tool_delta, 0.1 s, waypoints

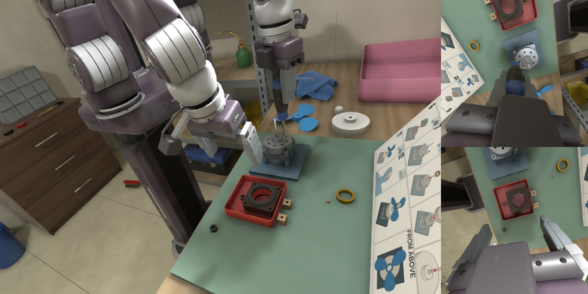R -44 283 371, 15 97 22, 84 -1 -54, 94. L 85 251 512, 0 100 0, -54 0 84, 29. Base. Camera 497, -14 57 81, 97 24 0

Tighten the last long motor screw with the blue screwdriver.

R500500500501500499500 L500499503500500534472 B500500500
